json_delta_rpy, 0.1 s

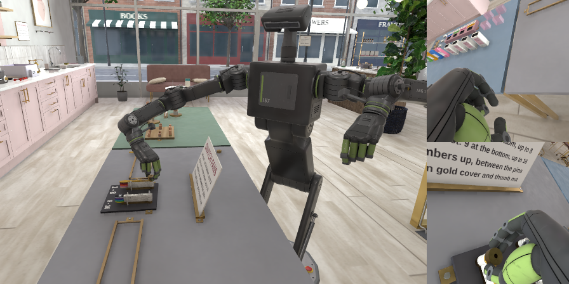R 517 -319 64, 0 0 -100, 4 100 0, 23, tips 15 28 124, 23 65 126, 6 65 126, -10 40 66, -21 39 60. L 429 370 267, 1 0 -100, -98 19 -1, 8, tips 17 -30 107, 18 -64 108, 7 -43 74, -10 -40 66, -22 -39 60. Base. Camera 1218 489 561, -77 -56 -32, -59 81 2

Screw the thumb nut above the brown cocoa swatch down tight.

{"right": {"position": {"x": 0.0, "y": 0.6, "z": 0.5}, "rotation": {"roll": 0.0, "pitch": -0.3, "yaw": 0.3}, "grip": 0.05, "thumb": {"thumb_x": 0.0, "thumb_y": 1.2, "thumb_z": 0.0}}, "left": {"position": {"x": 0.2, "y": 0.5, "z": -0.2}}}
